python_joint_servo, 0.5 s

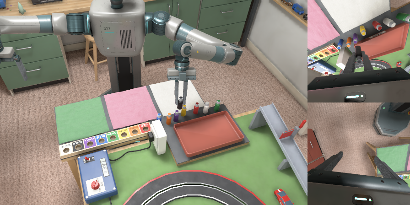R joints 123 77 -95 109 -74 113 -145, 449 -502 232, 0 0 -100, 0 100 0, 128. L joints 78 58 -54 129 77 -104 63, 558 311 157, 41 0 -91, 0 100 0, 24. Torso joints 557. Camera 1424 136 1130, -66 4 -75, 4 100 1
right.servo_j([2.142, 1.350, -1.654, 1.906, -1.284, 1.974, -2.532])
right.gripper.move(0.128)
left.servo_j([1.358, 1.016, -0.945, 2.244, 1.350, -1.812, 1.096])
left.gripper.move(0.024)
torso.move(0.557)

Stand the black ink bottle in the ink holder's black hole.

right.servo_j([2.144, 1.350, -1.652, 1.905, -1.282, 1.976, -2.532])
left.servo_j([1.510, 0.746, -1.158, 2.157, 1.314, -1.775, 1.224])
left.gripper.move(0.021)
